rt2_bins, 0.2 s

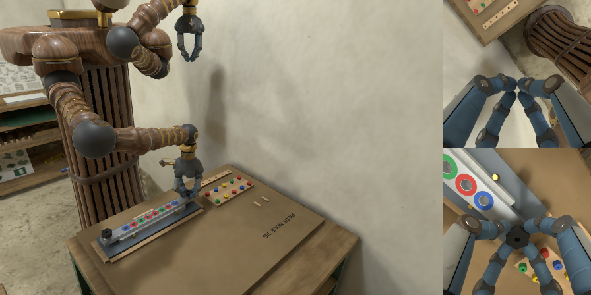R 496 -4 105, 0 0 -100, 18 98 0, 32, tips 0 -26 178, 28 0 178, 0 25 178, -23 1 178. L 290 253 622, 0 0 -100, 0 -100 0, 10, tips 0 14 179, 14 0 178, 0 -15 179, -14 0 178. Base. Camera 1169 -782 867, -49 74 -46, 82 57 4

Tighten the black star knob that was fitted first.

0 128 127 128 128 128 54 233 128 128 128 128 128 128 128 128 128 128 128 128 128 128 128 128 128 128 242 128 128 128 128 128 128 128 128 128 128 128 128 128 128 128
